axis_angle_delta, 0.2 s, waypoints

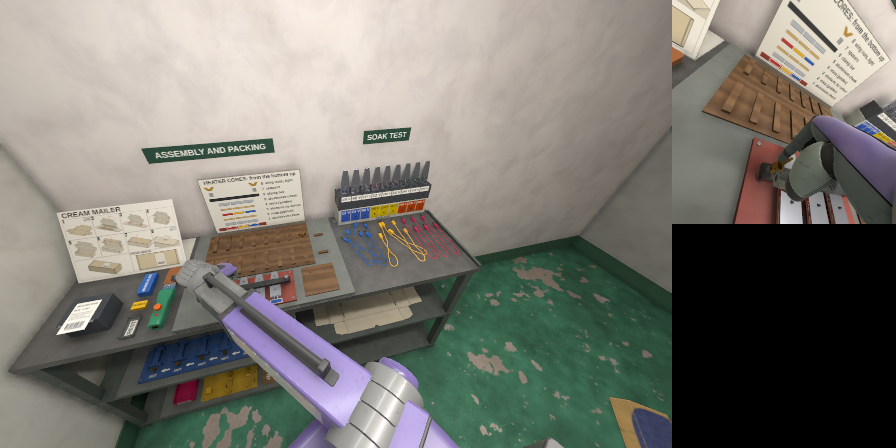R 708 59 885, 0 0 -100, 67 -75 1, 0, tips 14 36 122, 16 61 122, 7 33 70, -8 29 64, -18 31 57. Base. Camera 20 115 1618, 59 -52 -62, -66 -75 0

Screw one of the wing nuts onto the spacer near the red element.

position: 0.0 0.0 0.2; rotation: -0.23 0.83 0.51 0.3; gripper: 0.0; thumb: 0.0 0.1 0.0; index: 0.0 0.1 0.0; middle: 0.0 0.0 0.1; ring: 0.0 0.0 0.1; little: 0.1 0.0 0.0
base: 0.0 0.0 0.0
